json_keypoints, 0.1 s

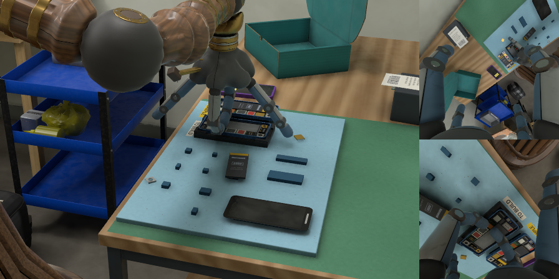R 571 114 30, 0 0 -100, 5 100 0, 12, tips 0 -15 163, 142 0 161, 0 16 164, -139 0 164. L 738 284 449, 0 0 -100, 0 -100 0, 195, tips 0 110 179, 110 0 179, 0 -110 179, -110 0 179. Camera 794 -1040 629, -19 86 -47, 98 22 1
{"right": {"points": [570.7, 113.2, 149.9, 570.4, 97.5, 29.8, 572.0, 129.5, 29.9], "thumb": [0.0, -15.3, 163.0], "index": [141.9, 0.0, 161.3], "middle": [0.0, 16.3, 163.7], "ring": [-138.6, 0.0, 163.8]}, "left": {"points": [738.6, 284.2, 569.3, 738.3, 176.6, 449.2, 738.2, 392.0, 449.4], "thumb": [0.0, 109.7, 178.9], "index": [109.7, 0.0, 178.8], "middle": [0.0, -109.8, 178.8], "ring": [-109.8, 0.0, 178.8]}}

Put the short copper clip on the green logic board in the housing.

{"right": {"points": [570.8, 113.3, 149.3, 570.3, 94.4, 29.2, 572.3, 132.9, 29.3], "thumb": [0.0, -18.8, 163.8], "index": [141.8, 0.0, 161.4], "middle": [0.0, 18.9, 163.7], "ring": [-137.6, 0.0, 164.8]}, "left": {"points": [738.8, 284.2, 569.2, 738.2, 176.7, 449.1, 738.4, 392.1, 449.4]}}
